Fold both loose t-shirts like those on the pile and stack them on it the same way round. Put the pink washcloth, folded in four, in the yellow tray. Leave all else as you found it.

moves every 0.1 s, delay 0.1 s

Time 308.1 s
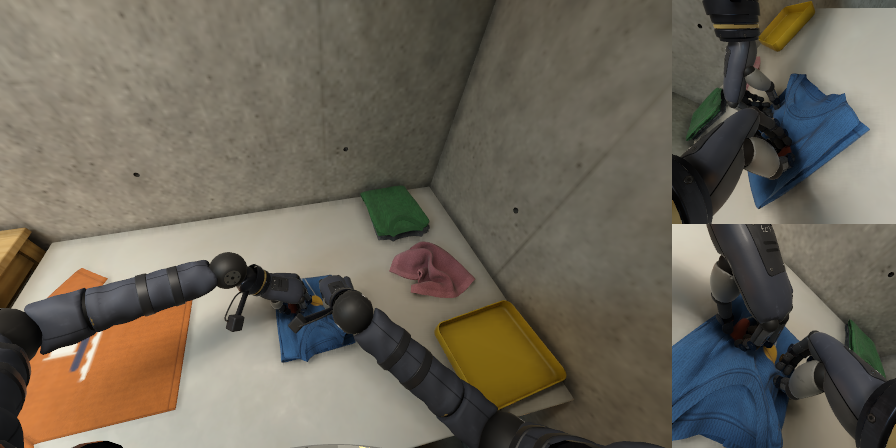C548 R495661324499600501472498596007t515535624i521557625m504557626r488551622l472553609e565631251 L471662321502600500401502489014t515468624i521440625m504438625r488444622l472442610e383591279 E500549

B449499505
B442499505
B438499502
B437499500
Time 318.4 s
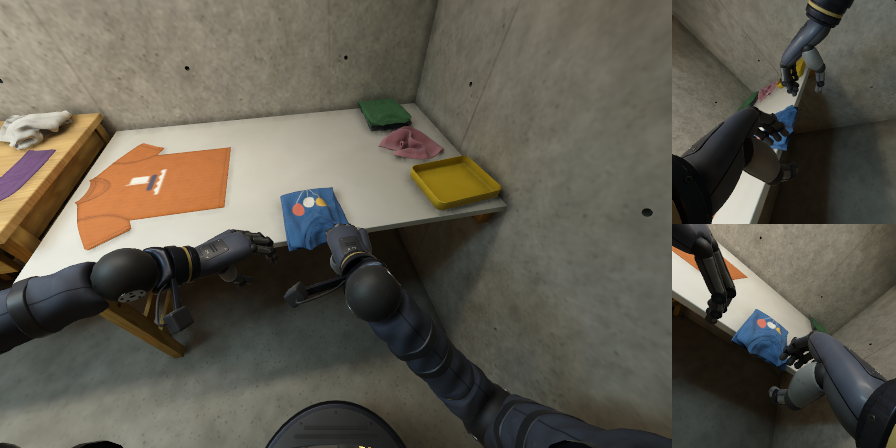C548 R499612331493594534482465592045t515517624i521577625m504576625r488578622l473579609e560630265 L459613324526594523429534438045t515483625i521423626m504423625r487423622l472421609e363570255 E500549

Re489516515 Le499514501
Re488515515 Le499514501
R500500500e488514515 L500500500e499514501
Re489513514 Le499513501
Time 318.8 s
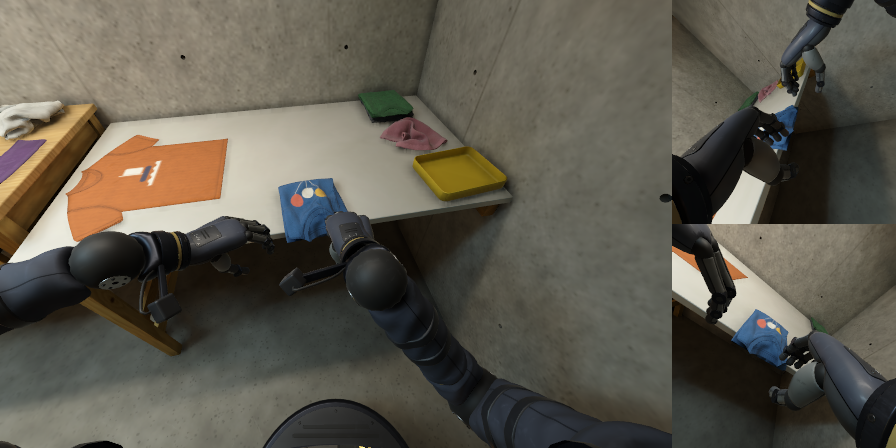C548 R499603331493594534482465592045t515517624i521577625m504576625r488578622l473579609e555627271 L459604324526594523429534438045t515483625i521423626m504423625r487423622l472421609e362567255 E500549

Re490510512 Le500512501
Re492508510 Le500510501
Re494506508 L500501500e500508501
Re495505506 Le500506501
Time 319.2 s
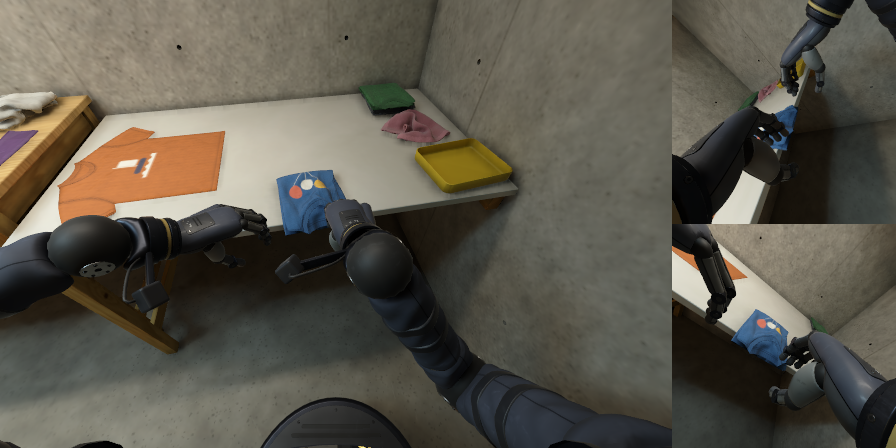C548 R499597331493594534482465592045t515517624i521577625m504576625r488578622l473579609e551624276 L459597324526594523429534438045t515483625i521423626m504423625r487423622l472421609e362565256 E500549

R500501500
Re498503503 Le500504501
hold
hold
